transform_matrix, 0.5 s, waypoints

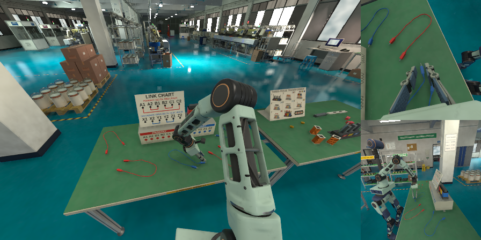R 491 44 76, 13 -51 -85, -97 -25 0, 28. Base. Camera 6 143 752, 79 7 -61, 9 -100 0
matrix: 0.212 -0.968 0.132 0.491 -0.821 -0.250 -0.513 0.044 0.530 0.001 -0.848 0.076; gripper: 0.028
base: 0.000 0.000 0.000

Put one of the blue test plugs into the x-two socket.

matrix: 0.181 -0.977 0.110 0.491 -0.828 -0.212 -0.519 0.045 0.530 0.003 -0.848 0.018
